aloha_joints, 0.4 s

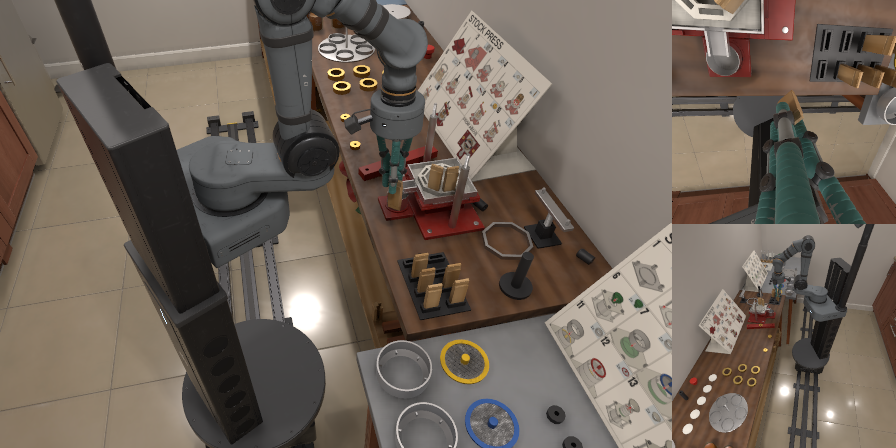R joints 36 -16 -11 142 -20 58 -51, 349 -168 967, -2 -5 -100, 32 -95 4, 14. Torso joints 722. Base. Camera -219 -708 1648, 42 55 -72, 79 -62 -1
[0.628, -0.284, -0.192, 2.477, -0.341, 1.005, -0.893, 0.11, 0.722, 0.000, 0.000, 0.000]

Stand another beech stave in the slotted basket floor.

[0.425, -0.208, -0.222, 2.395, -0.400, 1.164, -0.506, 0.00, 0.722, 0.000, 0.000, 0.000]
